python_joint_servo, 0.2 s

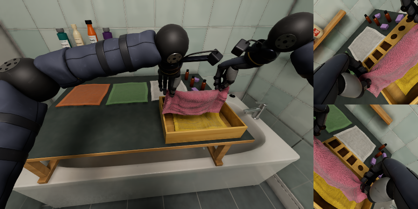R joints 91 61 -56 111 81 -92 34, 513 -268 229, 0 0 -100, 97 22 0, 0, tips 16 46 121, 19 62 126, 5 59 125, -12 54 122, -28 55 109. L joints 107 9 -80 94 72 -92 74, 508 -81 211, 0 1 -100, -98 19 0, 0, tips 17 -46 121, 20 -62 126, 4 -59 125, -12 -54 122, -27 -56 109. Torso joints 542. Base. Head -3 39. Camera 136 -5 465, 78 -4 -63, -5 -100 0
right.servo_j([1.583, 1.062, -0.977, 1.933, 1.408, -1.608, 0.592])
right.gripper.move(0.000)
right.move_thumb(0.016, 0.046, 0.121)
right.move_index(0.019, 0.062, 0.126)
right.move_middle(0.005, 0.059, 0.125)
right.move_ring(-0.012, 0.054, 0.122)
right.move_little(-0.028, 0.055, 0.109)
left.servo_j([1.868, 0.149, -1.395, 1.649, 1.253, -1.606, 1.286])
left.gripper.move(0.000)
left.move_thumb(0.017, -0.046, 0.121)
left.move_index(0.020, -0.062, 0.126)
left.move_middle(0.004, -0.059, 0.125)
left.move_ring(-0.012, -0.054, 0.122)
left.move_little(-0.027, -0.056, 0.109)
torso.move(0.542)
base.move(0.000, 0.000, 0.000)
head.move(-0.051, 0.679)

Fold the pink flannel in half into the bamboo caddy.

right.servo_j([1.563, 1.135, -0.957, 1.935, 1.446, -1.583, 0.518])
right.move_thumb(0.019, 0.067, 0.110)
right.move_index(0.020, 0.042, 0.118)
right.move_middle(0.005, 0.051, 0.122)
right.move_little(-0.028, 0.056, 0.109)
left.servo_j([1.878, 0.080, -1.400, 1.612, 1.251, -1.615, 1.331])
left.move_thumb(0.019, -0.067, 0.111)
left.move_index(0.020, -0.042, 0.118)
left.move_middle(0.005, -0.051, 0.121)
head.move(-0.049, 0.679)
